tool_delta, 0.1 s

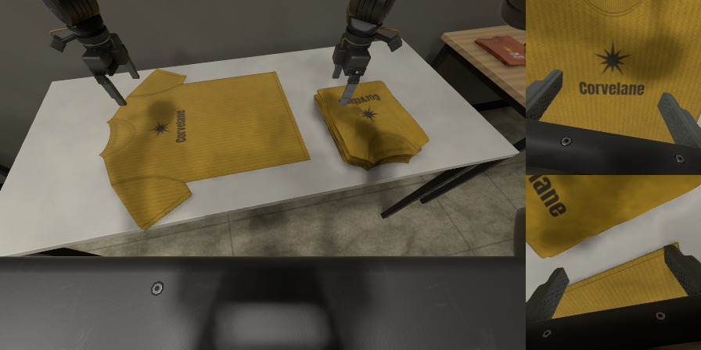R 226 391 522, 0 100 0, 0 0 -100, 110. L -398 390 522, 0 100 0, 0 0 100, 110. Base. Head 0 60. Camera 572, 0 87 50, 100 0 0

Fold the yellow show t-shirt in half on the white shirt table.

R498500499500500500500 L502499500500500500500 B552501533
